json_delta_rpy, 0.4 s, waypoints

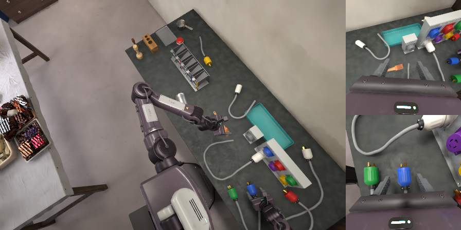R 420 -164 86, 8 50 -86, 99 -15 1, 74. L 445 241 277, 63 -21 -75, -33 -94 -2, 74. Base. Camera 170 75 1393, 2 33 -94, 89 -44 -13

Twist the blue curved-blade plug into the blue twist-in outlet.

{"right": {"position": {"x": 1.1, "y": -0.8, "z": -6.9}, "rotation": {"roll": -0.2, "pitch": 0.0, "yaw": -0.1}}, "left": {"position": {"x": -0.5, "y": 4.8, "z": 2.0}, "rotation": {"roll": -1.0, "pitch": 0.0, "yaw": -0.9}}, "base": {"forward": -0.4, "left": 0.0, "turn_left": 0.0}}
